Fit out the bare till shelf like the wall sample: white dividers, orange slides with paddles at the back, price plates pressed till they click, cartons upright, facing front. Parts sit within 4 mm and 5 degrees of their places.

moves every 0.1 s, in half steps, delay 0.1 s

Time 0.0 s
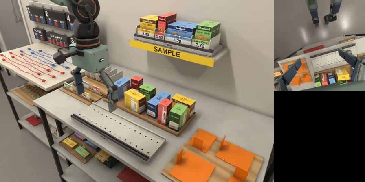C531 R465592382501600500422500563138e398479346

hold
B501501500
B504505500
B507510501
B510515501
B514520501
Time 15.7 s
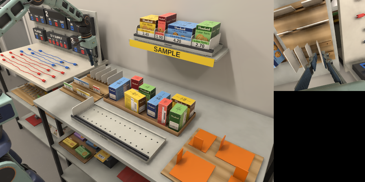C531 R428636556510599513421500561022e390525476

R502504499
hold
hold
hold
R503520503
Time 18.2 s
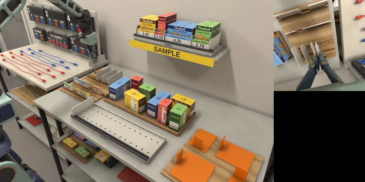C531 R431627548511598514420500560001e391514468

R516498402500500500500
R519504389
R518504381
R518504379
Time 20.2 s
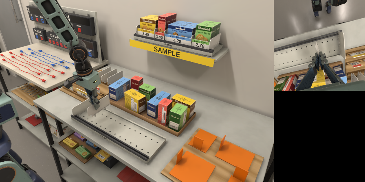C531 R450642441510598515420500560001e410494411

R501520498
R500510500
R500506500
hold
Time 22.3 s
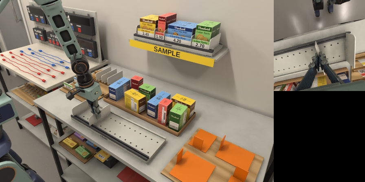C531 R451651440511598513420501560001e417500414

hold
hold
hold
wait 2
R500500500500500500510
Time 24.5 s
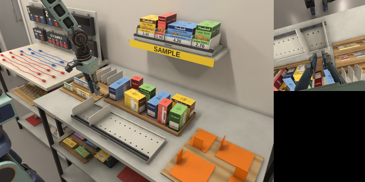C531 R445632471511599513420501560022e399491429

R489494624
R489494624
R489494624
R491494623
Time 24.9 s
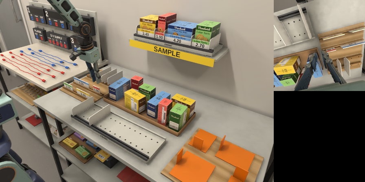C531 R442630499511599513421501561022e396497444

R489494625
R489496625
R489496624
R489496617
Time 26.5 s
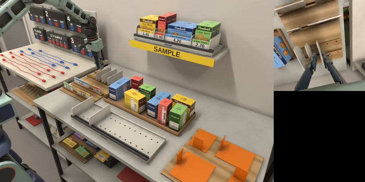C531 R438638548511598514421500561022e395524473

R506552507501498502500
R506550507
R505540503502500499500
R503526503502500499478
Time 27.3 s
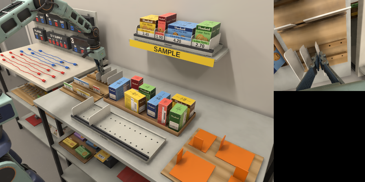C531 R440650550510598514420499561002e397533476

hold
R500494500
R500474500
R500450500
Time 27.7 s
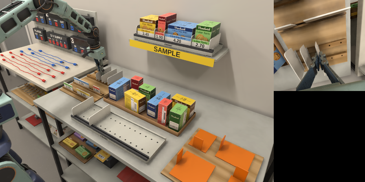C531 R440648550510598515420499561001e397531475

R500428494
R501420489
R504428476
R506444463
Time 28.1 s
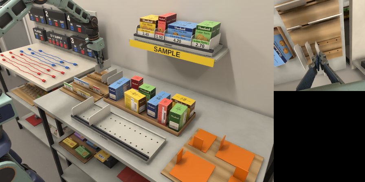C531 R440632547510598515420499561001e395520470

R510462447
R512476432
R517490412
R519496397
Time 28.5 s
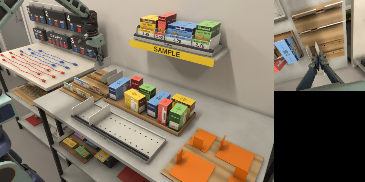C531 R443626532510598515420499561001e396509460

R521500384498500499500
R521500376
R521500374
R523500375
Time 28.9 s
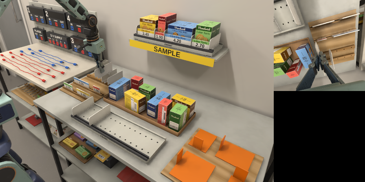C531 R448626506511598515420500561001e398499446

R523502375
R523500373
R523500375
R523500375500498500500
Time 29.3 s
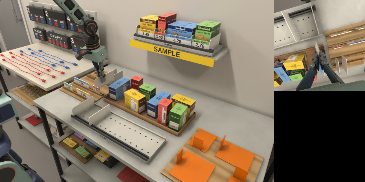C531 R454626478511598514420500561001e400492431

R523502375
R522500378
R521500382
R519504391
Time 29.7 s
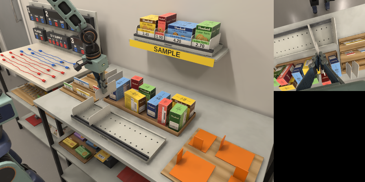C531 R459627451511598515420500560001e402489416

R518512408
R513524428
R510540447
R507552465
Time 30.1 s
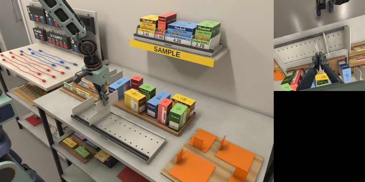C531 R462634433511598514420500560001e407491407

R505558480
R502554491
R501538496
R500522500
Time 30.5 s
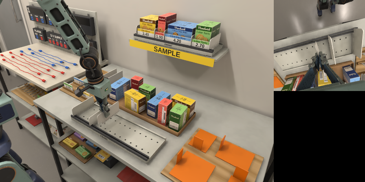C531 R463643431511598514420500560001e415498406

R500512500
R500506500
R500502500
hold
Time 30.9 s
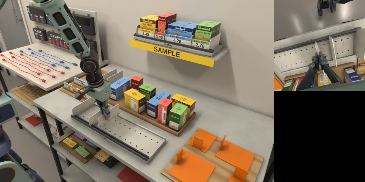C531 R463645431511598514420501560001e416499406

hold
R500502500
R500506500
R499510498
R498510499
R498508499
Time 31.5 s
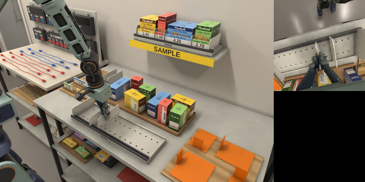C531 R463647431511598514420500560001e418500406

R500510500
R500510500
R500510500
R500510500
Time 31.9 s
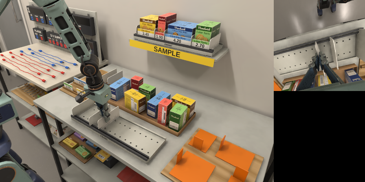C531 R462649431511598514420501560001e419501406

R500512500
R500510500498500501500
R500510500
R500508500
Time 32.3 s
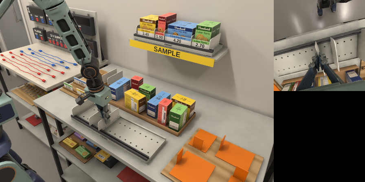C531 R462651431511599513420501560001e421503407

hold
hold
R500500500
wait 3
R500500500500500500510
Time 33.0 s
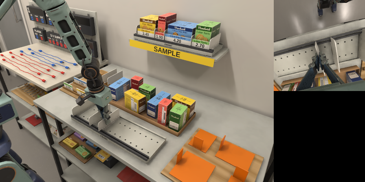C531 R463652431511599513420501560001e421503407

hold
hold
hold
R499492498
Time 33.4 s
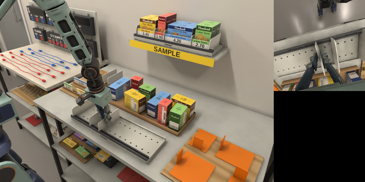C531 R462652431511599513420501560016e421503407

R496470495
R492448494
R491438498
R493442510
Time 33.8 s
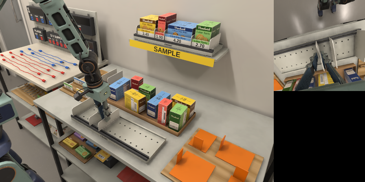C531 R461642430511598513420501560016e413496406

R494452531
R493464556499500502506
R492478581
R491488602499500502500
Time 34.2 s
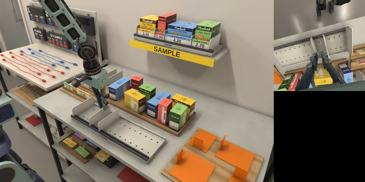C531 R459634442510599513420501560021e407492413

R491492615
R491494625496500501500
R492494627496500501500
R492496627
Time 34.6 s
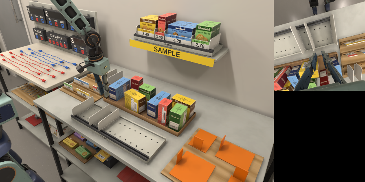C531 R457632468509599510420501560022e405495430

R492494627501502502500
R491494625499502502500
R491494629
R492494627500500500500
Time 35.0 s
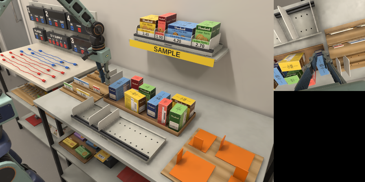C531 R455631497507599509421500561022e403502446

R492494627500500500500
R491494625499500502500
R491494625
R493496616500500500500
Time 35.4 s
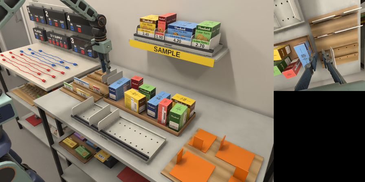C531 R452629524506600507421500561022e402514460

R494502597
R496514576
R502528551502500501500
R502534531
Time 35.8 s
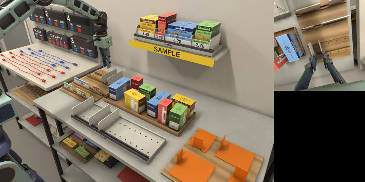C531 R451632542505600506421500561022e402528470

R502528514
R502516506
R502510501
R502506499500500500500
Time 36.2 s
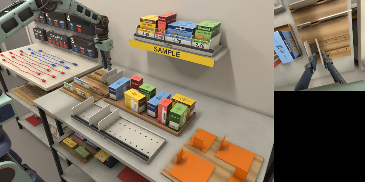C531 R451637544505600507421500561022e403532472

hold
hold
R500520500
R502540501
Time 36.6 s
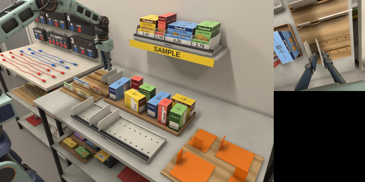C531 R451638543505600507421500561022e403533472

R503552503
R503552503
R502540501
R502524501499502498478
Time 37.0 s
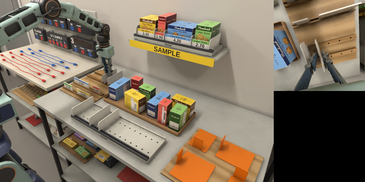C531 R452649544505600507421500561022e404540474

R501510502
R501502502500500500500
R500500500
hold
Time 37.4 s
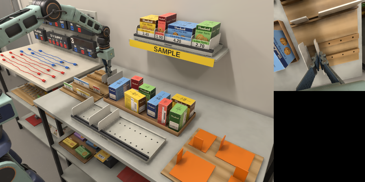C531 R452650544506600507421500561002e404541475

hold
R500496500
R500476500
R502452499
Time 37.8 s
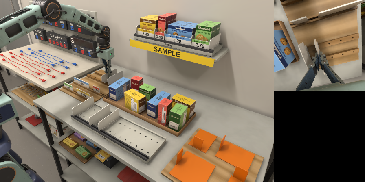C531 R452648544506600507421500561001e404540474

R501430496
R503422489
R507426479
R511442464
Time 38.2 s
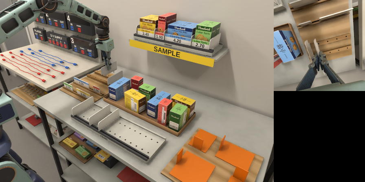C531 R453633542506600507421500561001e403529470

R515458448
R521472434500498500500
R526484416
R532492398
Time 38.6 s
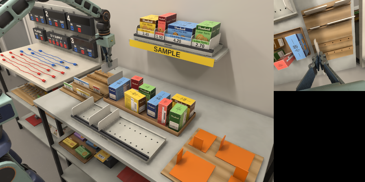C531 R457626528506600507421500561001e404517461

R535496386
R535496382
R535498382
R536498384
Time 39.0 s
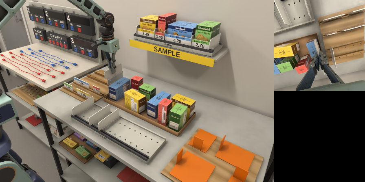C531 R466625502506600507421500561001e407507448

R535496382
R535496382
R535496382
R535498382
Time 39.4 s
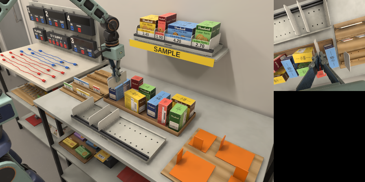C531 R474625476506600507420500561001e411502434

R537496382
R537496382500498500500
R535496382
R536496384
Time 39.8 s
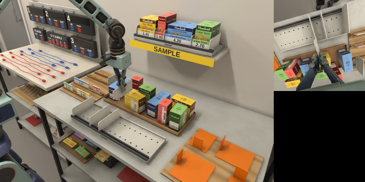C531 R483624447506600507420500560001e414499421

R536498384
R535500386
R532502398
R528508415
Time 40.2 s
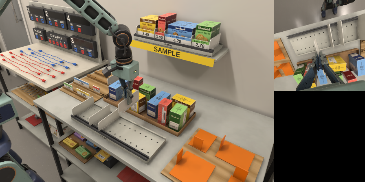C531 R491624423505600507420500560001e418500409

R521524434
R516538446
R512552461
R508562475
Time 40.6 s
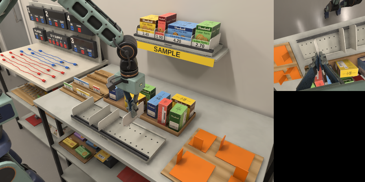C531 R494632413505600507420500560001e423506403

R505564488499500498500
R503554495
R500536500
R500520500
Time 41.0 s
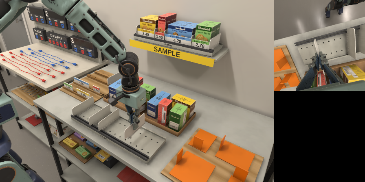C531 R495643411506600507420500560001e428512403

R498510501
R498506501
hold
hold
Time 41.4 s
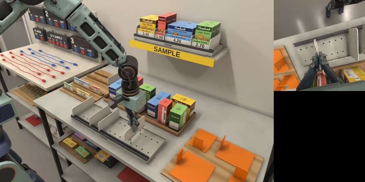C531 R494645411506600507420501560001e429513403

hold
R500502500
R500506500
R500510500
R500510500
R500510500
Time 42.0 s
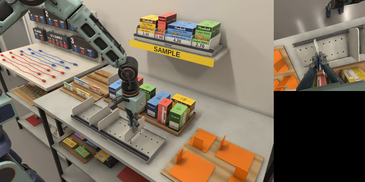C531 R494646411506600507420501560001e430514403

R500510500
R500510500
R500510500
R500510500
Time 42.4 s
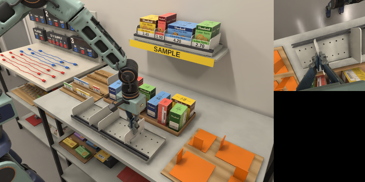C531 R494649411506600507420501560001e431515403

R500510500
R500510500
R498512501
R498510501
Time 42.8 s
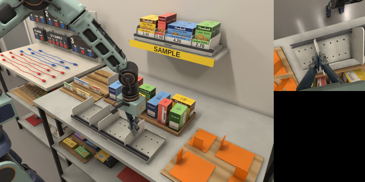C531 R494651411506600507420501560001e432517402

hold
hold
R500500500
hold
hold
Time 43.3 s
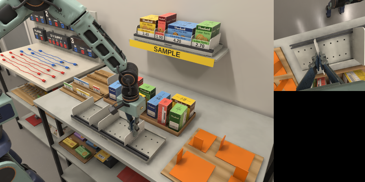C531 R494651411506600507420501560001e432517403

hold
R500500500500500500510
hold
hold
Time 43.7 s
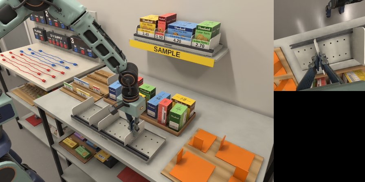C531 R494651411506600507420501560014e432517403

hold
R500492500
R498470499
R495450497
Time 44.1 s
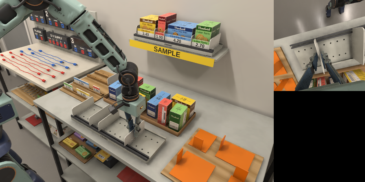C531 R494649411506600507420501560016e430515402

R494438502
R492438515
R487450535
R483466559500500500506
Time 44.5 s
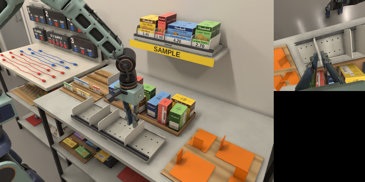C531 R492635416506600507420501560016e424506404

R478480583
R475488603
R474492613
R471494620
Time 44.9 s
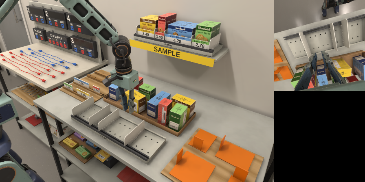C531 R486632439506600507420501560022e420503416

R470496623
R470496623
R469496621501500502500
R471496620
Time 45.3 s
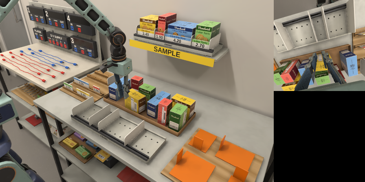C531 R480632463506600507420501560022e416504430

R472496622500500500500
R469496621
R470494623
R471494620
